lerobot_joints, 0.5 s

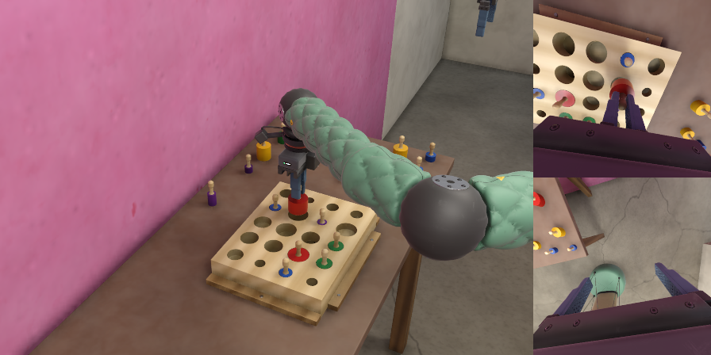R joints 106 59 -83 119 -73 103 -126, 635 -275 318, 0 0 -100, 14 -99 0, 110. L joints 112 60 -117 101 99 -80 45, 773 428 118, 0 0 -100, 14 -99 0, 12. Torso joints 525. Camera 157 1380 942, 49 -66 -57, -81 -59 -1
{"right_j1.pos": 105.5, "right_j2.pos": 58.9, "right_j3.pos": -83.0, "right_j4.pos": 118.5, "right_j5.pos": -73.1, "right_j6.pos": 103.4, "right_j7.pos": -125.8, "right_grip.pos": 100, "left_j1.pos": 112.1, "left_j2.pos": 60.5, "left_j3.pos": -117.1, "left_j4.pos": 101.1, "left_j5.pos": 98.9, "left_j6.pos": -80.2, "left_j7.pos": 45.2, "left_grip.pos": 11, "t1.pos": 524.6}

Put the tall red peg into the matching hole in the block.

{"right_j1.pos": 105.5, "right_j2.pos": 58.9, "right_j3.pos": -83.0, "right_j4.pos": 118.6, "right_j5.pos": -73.1, "right_j6.pos": 103.4, "right_j7.pos": -125.7, "right_grip.pos": 100, "left_j1.pos": 111.3, "left_j2.pos": 60.9, "left_j3.pos": -117.0, "left_j4.pos": 101.2, "left_j5.pos": 98.3, "left_j6.pos": -79.9, "left_j7.pos": 45.1, "left_grip.pos": 0, "t1.pos": 524.9}
